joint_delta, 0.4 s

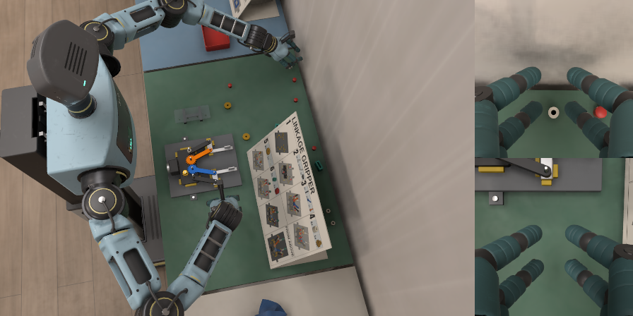R joints 81 76 -109 127 -92 51 -134, 343 -189 110, -1 40 -91, 100 1 0, 20, tips 19 -18 131, 19 18 131, -19 18 131, -19 -18 131. L joints 70 41 -101 56 -123 21 -46, 705 346 70, 71 0 -71, 1 -100 0, 22, tips 19 19 131, 19 -19 131, -19 -19 131, -19 19 131. Torso joints 782. Base. Camera 346 -531 1371, 5 36 -93, 98 -18 -2

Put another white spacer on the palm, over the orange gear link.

R500500500500500500500499t500501500i500500500m500500500r500500500 L463449495415518461478499t500500500i500500500m500500500r500500500 B500500500
